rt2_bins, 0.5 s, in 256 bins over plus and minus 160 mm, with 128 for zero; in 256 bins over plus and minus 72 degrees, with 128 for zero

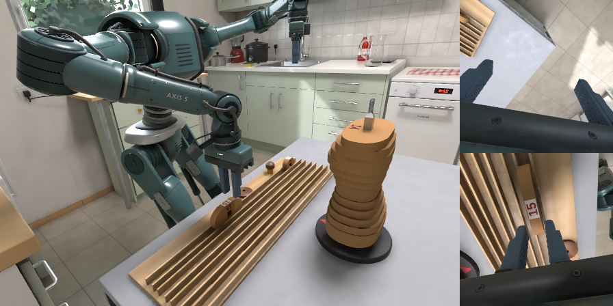R 345 -348 92, 1 0 -100, -92 40 0, 24. L 463 176 343, 0 0 -100, 0 100 0, 110. Base. Camera 517 -852 433, -29 86 -41, 96 28 -8

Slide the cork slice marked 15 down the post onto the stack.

0 128 129 106 128 128 128 200 128 128 128 128 128 128 0 128 128 128
